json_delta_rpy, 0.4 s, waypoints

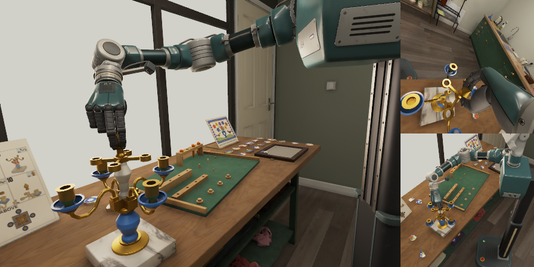R 524 106 294, 0 -1 -100, -43 90 -1, 23, tips 15 29 124, 23 66 125, 6 67 125, -10 40 59, -21 40 54. Base. Camera 248 553 399, 19 -96 -19, -98 -18 -4

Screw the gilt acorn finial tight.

{"arm": {"position": {"x": 0.3, "y": -0.2, "z": 0.8}, "rotation": {"roll": 0.8, "pitch": -0.2, "yaw": -38.9}, "grip": 0.09, "thumb": {"thumb_x": 1.6, "thumb_y": 14.2, "thumb_z": -4.1}, "index": {"index_x": -0.6, "index_y": -4.8, "index_z": -1.8}, "middle": {"middle_x": -1.0, "middle_y": -7.8, "middle_z": -2.8}, "ring": {"ring_x": 0.4, "ring_y": 1.0, "ring_z": -2.0}, "little": {"little_x": 0.2, "little_y": 0.8, "little_z": -1.3}}}
